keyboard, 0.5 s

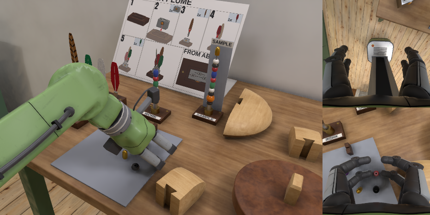R 4 381 435, 48 78 41, 65 0 -76, 20, tips 18 -18 131, 18 18 131, -18 17 130, -18 -17 131. L -435 278 406, 0 100 0, 96 0 -29, 126, tips 18 74 147, 18 -74 147, -18 -74 147, -18 74 147. Base. Camera 405, 2 53 85, 100 -3 0

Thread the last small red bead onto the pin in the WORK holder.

R> f6 x17 thumb 0 7 0 index 0 -8 0 middle 0 -2 1 ring 0 2 0
